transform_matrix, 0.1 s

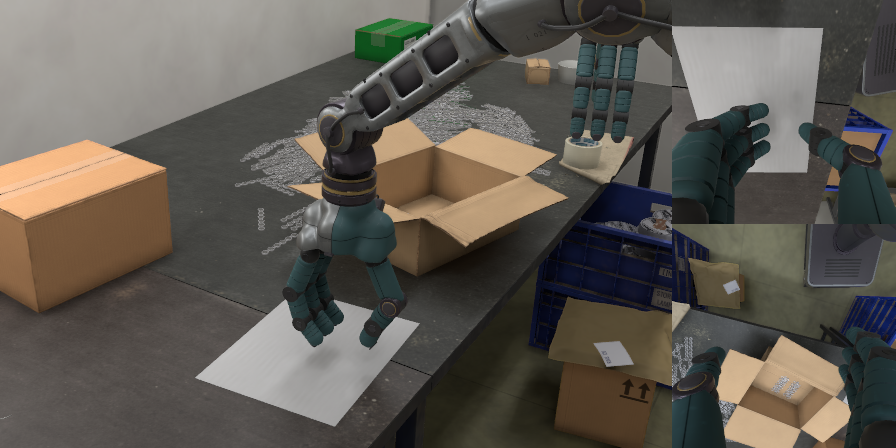R 468 -457 315, 0 0 -100, 0 100 0, 202, tips 0 -119 232, 37 116 235, 0 116 235, -37 116 235. L 828 81 68, 0 0 -100, -98 19 0, 50, tips 0 40 232, 37 -38 235, 0 -38 235, -37 -38 235. Camera 519 1231 816, 25 -87 -43, -96 -28 1
right matrix: -1.000 0.000 -0.001 0.468 0.000 1.000 0.001 -0.457 0.001 0.001 -1.000 0.315; gripper: 0.202; thumb: 0.000 -0.119 0.232; index: 0.037 0.116 0.235; middle: 0.000 0.116 0.235; ring: -0.037 0.116 0.235
left matrix: -0.194 -0.981 -0.003 0.828 -0.981 0.194 0.003 0.081 -0.002 0.004 -1.000 0.068; gripper: 0.050; thumb: 0.000 0.040 0.232; index: 0.037 -0.038 0.235; middle: 0.000 -0.038 0.235; ring: -0.037 -0.038 0.235

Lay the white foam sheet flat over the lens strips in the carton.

right matrix: -1.000 0.000 -0.001 0.468 0.000 1.000 0.001 -0.456 0.001 0.001 -1.000 0.315
left matrix: -0.194 -0.981 0.006 0.828 -0.981 0.194 0.004 0.080 -0.006 -0.005 -1.000 0.040; gripper: 0.049; index: 0.037 -0.037 0.235; middle: 0.000 -0.037 0.235; ring: -0.037 -0.037 0.235
